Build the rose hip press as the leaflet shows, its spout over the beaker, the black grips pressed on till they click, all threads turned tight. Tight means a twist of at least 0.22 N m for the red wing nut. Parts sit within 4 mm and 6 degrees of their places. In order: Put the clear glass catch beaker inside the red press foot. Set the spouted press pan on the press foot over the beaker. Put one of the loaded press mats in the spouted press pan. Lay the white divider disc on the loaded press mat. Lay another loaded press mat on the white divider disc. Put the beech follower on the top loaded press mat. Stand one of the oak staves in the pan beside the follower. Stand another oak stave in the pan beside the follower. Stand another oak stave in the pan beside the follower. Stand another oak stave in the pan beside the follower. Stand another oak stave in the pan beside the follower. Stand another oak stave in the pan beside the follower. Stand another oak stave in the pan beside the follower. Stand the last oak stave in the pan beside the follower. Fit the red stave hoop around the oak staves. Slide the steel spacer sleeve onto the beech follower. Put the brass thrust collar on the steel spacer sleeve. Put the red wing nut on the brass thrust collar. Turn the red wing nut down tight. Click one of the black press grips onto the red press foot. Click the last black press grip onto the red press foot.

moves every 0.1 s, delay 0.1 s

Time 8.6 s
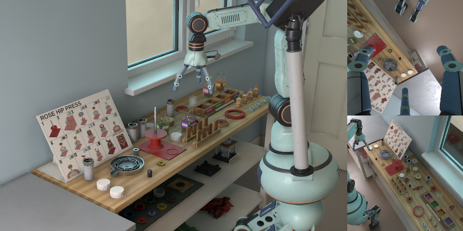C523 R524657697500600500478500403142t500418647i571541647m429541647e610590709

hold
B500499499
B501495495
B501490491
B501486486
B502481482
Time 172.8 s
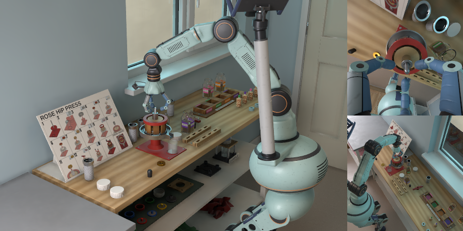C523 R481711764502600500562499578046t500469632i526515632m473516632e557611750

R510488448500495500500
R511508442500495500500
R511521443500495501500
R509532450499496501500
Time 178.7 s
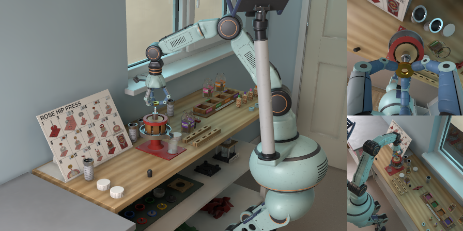C523 R482705765500600499563501578032t500475632i521511632m480511632e561609750

hold
hold
R499502500
R499505500
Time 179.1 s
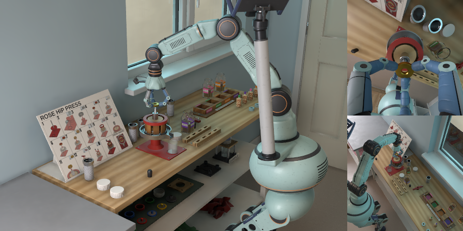C523 R482706765500600500563500578032t500475632i521511632m480511632e560609750

R499507500
R500507500
R500507500
R500509500
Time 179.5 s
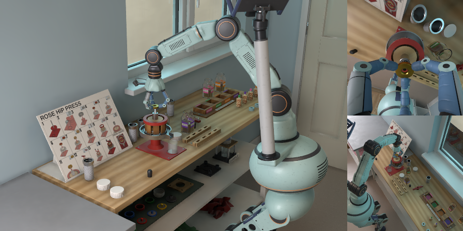C523 R481709765500600500563500578032t500475632i521511632m480511632e559610750

R500514500
R499518500
R499512501
hold
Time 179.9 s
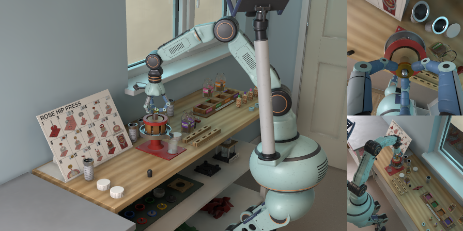C523 R481714765500600500563500578032t500475631i520512632m479511632e557611751

R499500500
hold
Rt500504499i495496497m507497497
Rt500501500i498499499m502499499
Rt500499500i501500500m499500500
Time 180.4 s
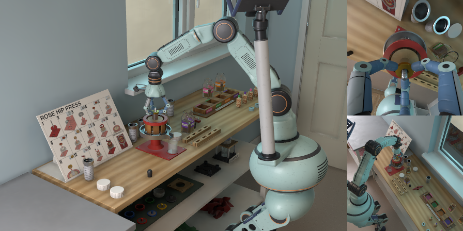C523 R481715765500600500563500578032t500475632i520512632m479511632e557612751

Rt500497500i503502500m497501500
Rt500495500i504502500m496502500
Rt500494500i506503500m496503500
Rt500497500m497503500
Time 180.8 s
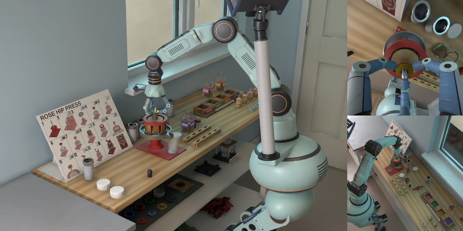C523 R481715765500600500563500578038t500472632i522513632m476513632e557612751

hold
R500498500i501501501
R500485501t500500501
R502471503
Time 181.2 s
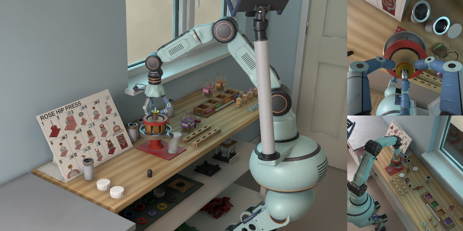C523 R481715765500600500563500578046t500469632i527515632m473515632e557612751

R510464513500501500500
R518467526500502499500
R524486539500502499500
R528509547500502500500
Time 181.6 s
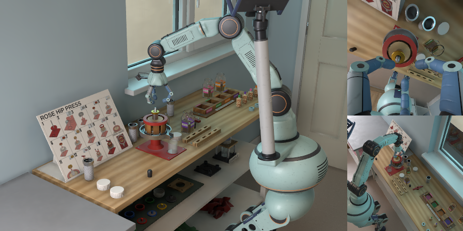C523 R485701771500600500564500577046t500469633i527516633m473515632e564607751

R529522548500503500500
R529525547
R529527547500502500500
R529527548500503500500
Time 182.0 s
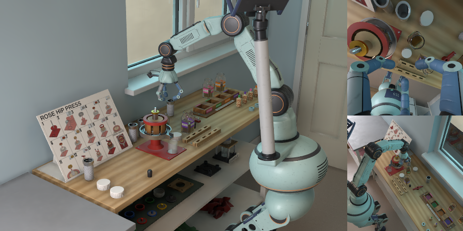C523 R497708792500600500567500574046t500469633i527516633m473515632e568606758

R529527547
R528527546501502499500
R529527547501503499500
R529527547501503500500
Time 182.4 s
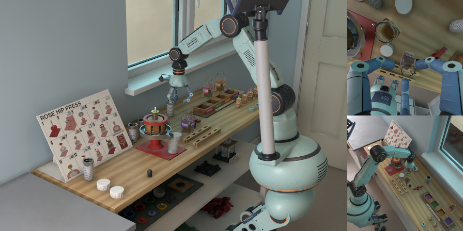C523 R510720813500600499569501572046t500469633i527516633m473515632e568611769

R528528546
R527529544501502500500
R525533541501502500500
R521536534501502500500
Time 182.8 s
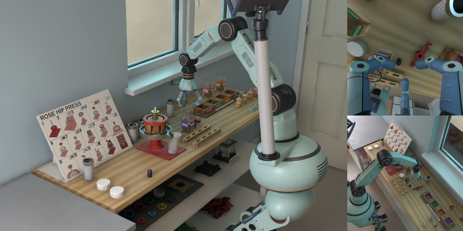C523 R521731831500600499572500570046t500469633i527516633m473515632e568618781

R514534523
R507527511500501500500
R502515504
hold
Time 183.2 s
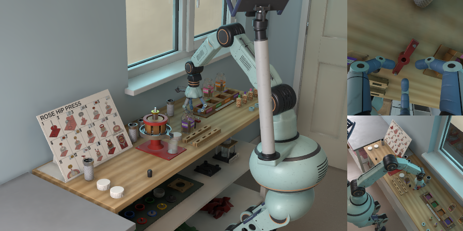C523 R529746844500600500573500568046t500469633i527516633m473515632e568628791

hold
hold
R499510498
R498521498
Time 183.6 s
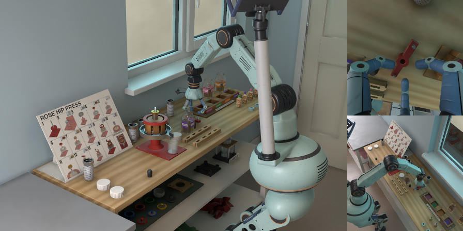C523 R529749845500600500574500568046t500469633i527516633m473515632e567628791

R498523499
R499518500
R500510499
hold
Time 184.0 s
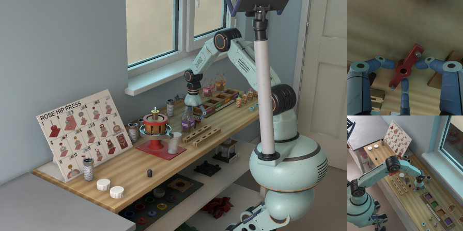C523 R529757844500600499574500568046t500469633i527516633m473515632e565633794

R500500500
hold
Rt500504500i496497500m504498501
hold
Ri495497500m504498500
Rt500506500i495497500m505497500
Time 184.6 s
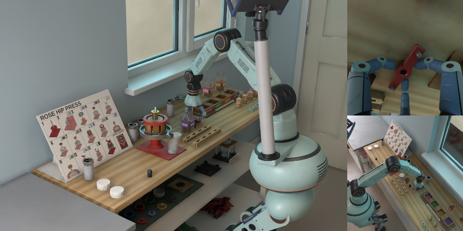C523 R529758844500600500574500568041t500471633i525514633m475514633e565634794

Ri495497500m505497500
Rt500500499i495497500
Rt500498499i500500499m505497499
Rt500502498i497497498m503498498
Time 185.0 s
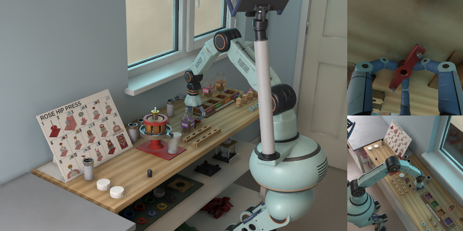C523 R529758844500600500574500568033t500474633i520512634m479512633e565634794

Rt500508497i493495495m507495495
R500500500t500512494i488492492m510493492
R500498500i489492492
R500487500500498500500t500512494i490491493m508493495
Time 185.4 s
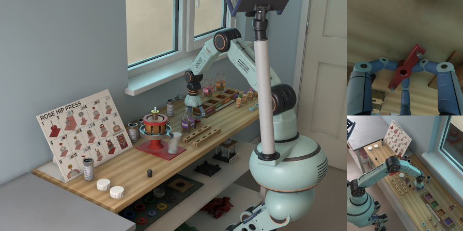C523 R529758844500600500574500568028t500474633i517511632m483511631e565634794

R500473499500495500500i490490493
R498458495500489500500
R494447490500482500500m508492495
R488445481500474500500
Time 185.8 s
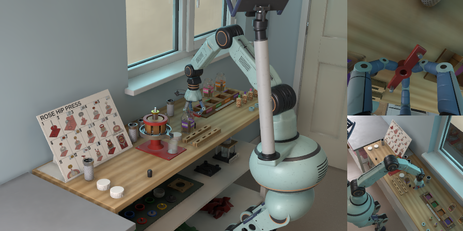C523 R528747843500600500567500574026t500475633i516511632m484510631e567627790

R482451471500469500500
R476460461500466500500i491489492
R472469455500463499500
R470476452499461499500
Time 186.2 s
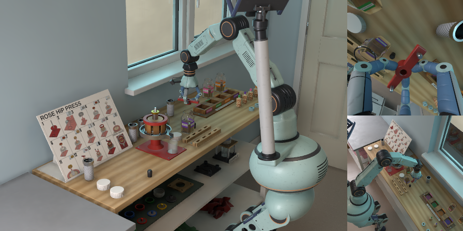C523 R521726831499600501528499596026t500475633i516511632m485510631e570614777

R469479451499461500500
R469480450499461500500i491488492m507492494
R469481451499462500500
R469481451499462500500
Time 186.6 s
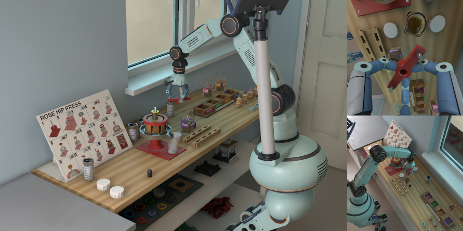C523 R509717812500600501476499597026t500475633i516511632m485510631e569609766

R469480451499461500500
R470480451499462500500i492488492m506492495
R470481451499462500500
R471484453499462500500
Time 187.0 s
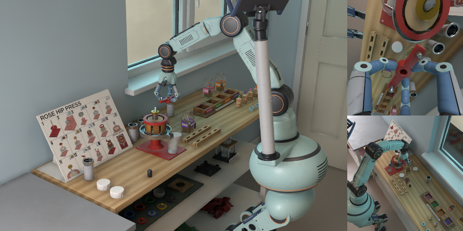C523 R494707787500600500421500561026t500475633i516511632m485510631e566607757

R472487455499464500500
R478496465499472500500
R484504476500480500500t500512493i492487492m505491495
R492504488500490501500
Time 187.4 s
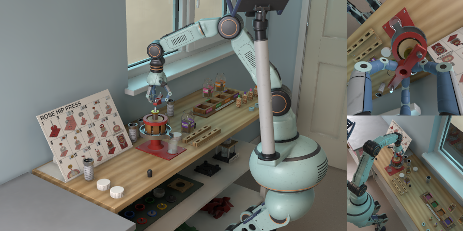C523 R483703768501600500401500514026t500475633i516511632m485510631e562608751

R498501496
R501499500499500500500i493487492m504492496
hold
hold
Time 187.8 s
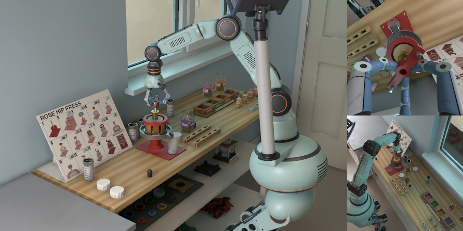C523 R481704765500600500400500504026t500474633i516510632m485509631e560609750

hold
R500501500500498500500
R499502500499496501500
R499503500
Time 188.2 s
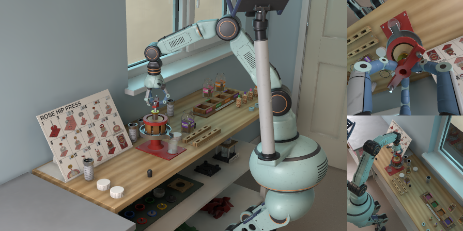C523 R481704765500600500400500503026t500474633i516510632m485509631e560609750

R500503500500499500500m503492496
R500503499
R500503499
R500503500
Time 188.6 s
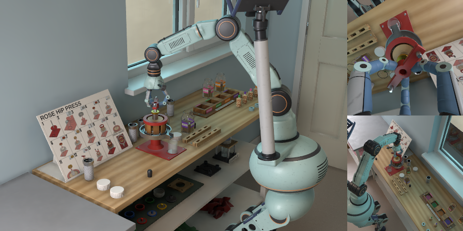C523 R480706765500600499400500500026t500474633i516510632m485509631e560610750

R500502500
R500501500
R500499500t500513492i494488493m503491497
hold
hold
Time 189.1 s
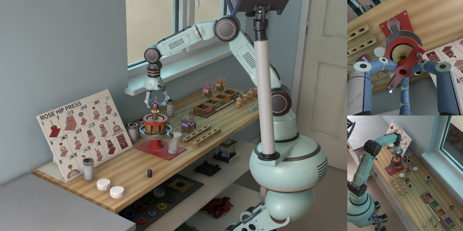C523 R480707765500600499400500500026t500474633i516510632m484508632e559610750

hold
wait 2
R501500500500514500500
R501500501500529500500
R501500502500540500500
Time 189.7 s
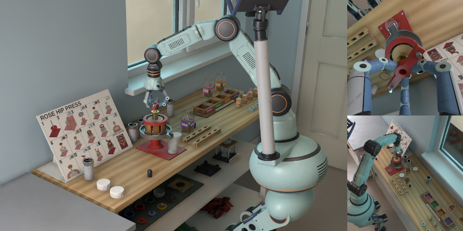C523 R480707765500600499401500515026t500474633i516509632m484508632e559610750

R501500502500548500500
R501500502500552501500
R502500502500552501500
R502500501500552500500
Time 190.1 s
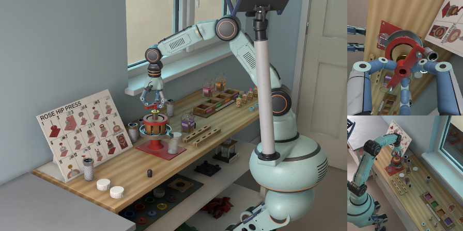C523 R481707766499600499436500577026t500473633i516509632m484508632e560610750

R502500501500552500500
R502500501500547500500
R501500501501539500500
R500500501501523500500
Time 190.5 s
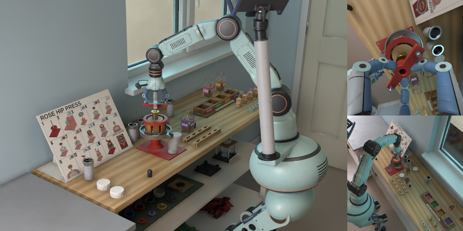C523 R482707766499600500505500600026t500473633i516509632m484508632e560609750

hold
R499500501500501500500
hold
Rt500512493i494491495m503493497
Rt500507500i500494502m497498504
Rt500489512i519507515m479509515
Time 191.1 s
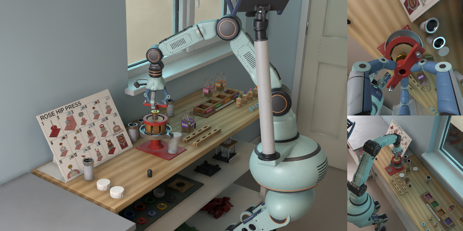C523 R482707766499600500519500598026t500473633i516509632m484508632e560609750

Rt500461516i542523517m462521517
Rt500450511i548529513m457528512
R500501500t500459502i538525501m466523502
Rt500479497
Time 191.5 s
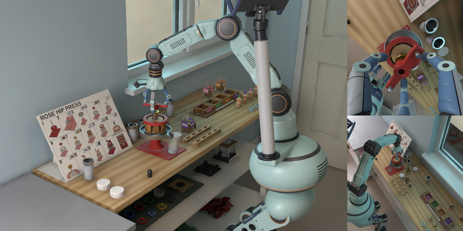C523 R482707767499600500518500598099t500440649i550527651m452525650e560609750

Rt500492498i509506497m488508497
hold
R498500502
R491498512
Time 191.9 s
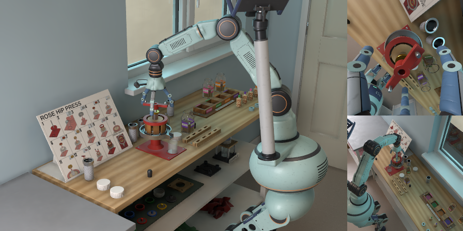C523 R482707767499600500518500598142t500419647i570540647m431539648e560609750

R484496523
R484496533
R488495539500500499500
R496497542
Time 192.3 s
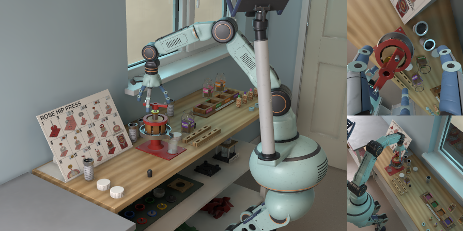C523 R476706776499600500518500598142t500418647i571541647m429541647e556614754

R504499541500500500500
R518500536
R531501526
R538500509t500502501
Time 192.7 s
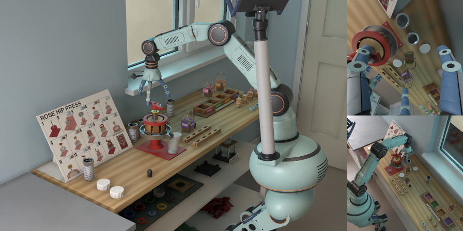C523 R478705793500600500518500598142t500417646i571541647m429541647e555617761

R540500494
R533500478
R522501467
R506501461
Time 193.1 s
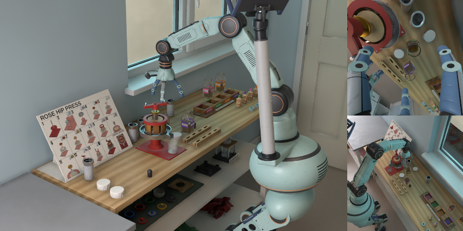C523 R494705792499600500518500598142t500419647i571541647m429541647e567607758

R491500461
R476500469t500499499
R465501481t500498499
R460501497
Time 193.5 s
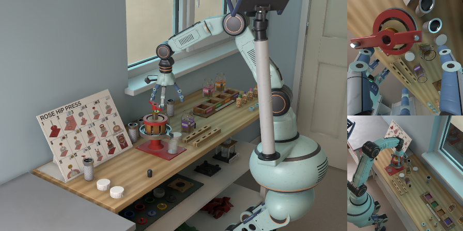C523 R492705776500600501518499598142t500420648i571541647m429541647e567605753

R461501512t500498499
R471501527t500498499
R484501537
R501500540
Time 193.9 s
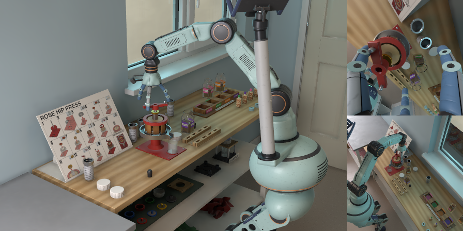C523 R476706780501600500518500598142t500417646i571541647m429541647e555615756

R516501537t500501501
R530500526t500502501
R538500513t500503501
R540500496t500503501
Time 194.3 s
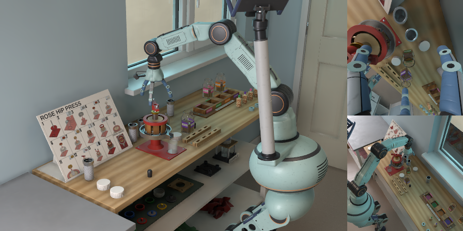C523 R479706794500600500518500598142t500416646i571541647m429541647e557616762

R535501481
R523501468
R509500461
R493500461
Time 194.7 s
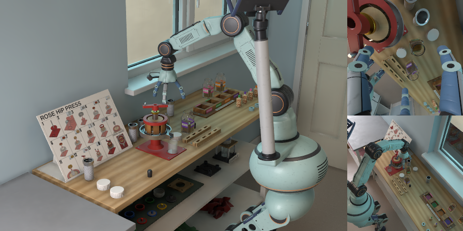C523 R496706788499600500518500598142t500420647i571541647m429541647e568606757

R478501467
R466501480t500498499
R460501494t500497499
R462501511
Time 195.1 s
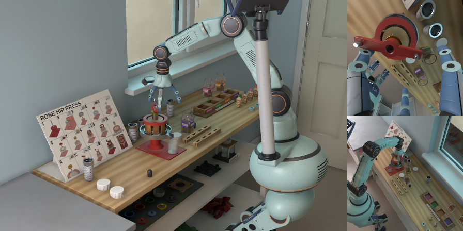C523 R490706775500600501518499598142t500420647i571541647m429541647e564607753

R469501525
R483500535t500499500
R497500540
R514501537
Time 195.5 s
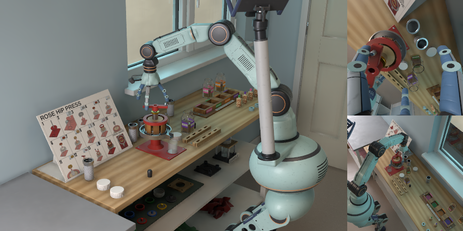C523 R475707784501600500518500598142t500416646i571541647m429541647e553617757

R528501529t500502501
R537500515t500503501
R540500499t500503501
R536500482
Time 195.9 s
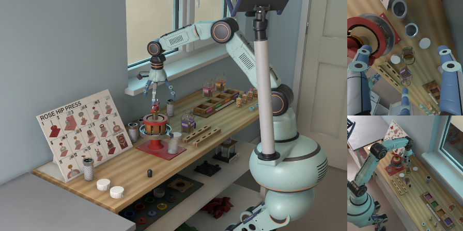C523 R483707796500600500518500598142t500416646i571541647m429541647e559614762

R527500469t500502500
R510501462
R495501461
R479501467t500498499
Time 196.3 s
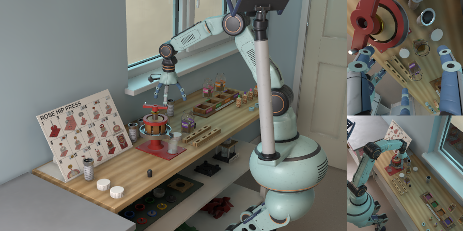C523 R496707784499600501518500598142t500421647i571541647m429541647e569605755

R468501477t500497499
R461501492t500496499
R461500508
R468501523
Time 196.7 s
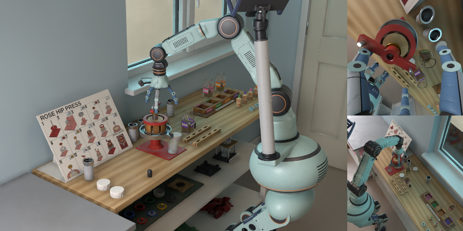C523 R484707774500600501518499598142t500419647i571541647m429541647e561609753

R479501534t500499500
R496501539
R512501539t500501501
R527500531t500503501
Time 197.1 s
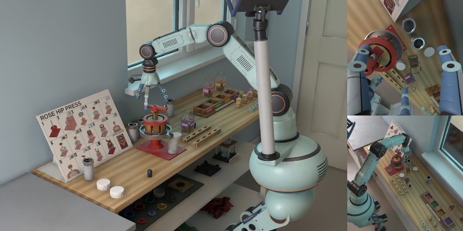C523 R475708787500600500518500598142t500415645i571541647m429541647e553618759

R536500518
R539500500t500503501
R537500485
R527500471
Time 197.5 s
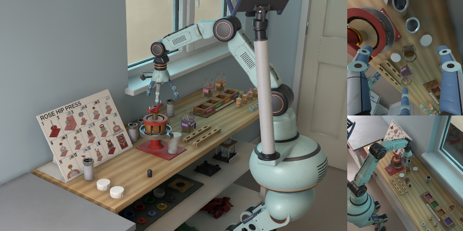C523 R489708795500600500518500598142t500418647i571541647m429541647e562612761

R514500462
R497501461
R483501465t500499499
R474501475t500498499
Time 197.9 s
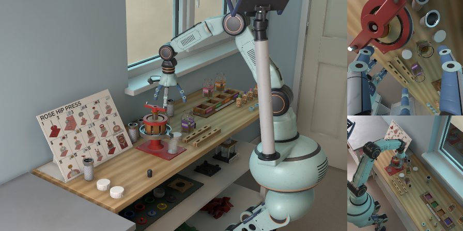C523 R496708781500600501518499598142t500420647i571541647m429541647e568605754

R472501486
R482500494
R494500499
R499500500
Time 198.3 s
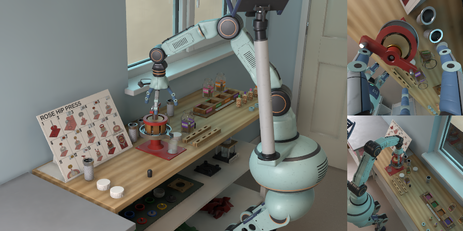C523 R486708773500600500518500598142t500419647i571541647m429541647e562609753

Rt500498500
hold
Rt500499499
R499500500
R496500500
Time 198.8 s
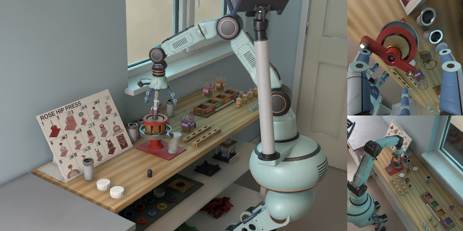C523 R486708773500600500518500598142t500417647i571541647m429541647e562609753

R494500500
R494500501
R494500501
R494500501t500499500
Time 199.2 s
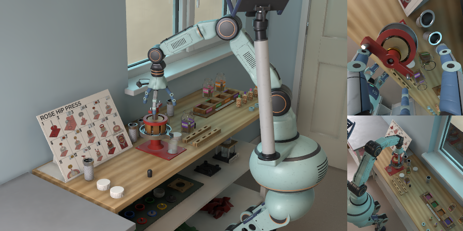C523 R484709773500600500517500598142t500418646i571541647m429541647e560610753

R494500502
R493500502
R493500502
R493500502
